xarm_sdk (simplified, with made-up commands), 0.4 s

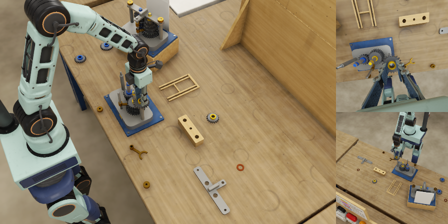R 415 37 208, -1 -1 -100, 13 -99 1, 26. Base. Camera 86 -751 1301, 29 50 -81, 87 -50 0
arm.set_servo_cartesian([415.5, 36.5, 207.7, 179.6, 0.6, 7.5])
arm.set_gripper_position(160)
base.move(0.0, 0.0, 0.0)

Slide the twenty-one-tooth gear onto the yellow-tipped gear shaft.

arm.set_servo_cartesian([420.5, 70.4, 207.7, 179.8, 0.5, 8.0])
arm.set_gripper_position(9)
base.move(0.2, 0.0, 0.0)
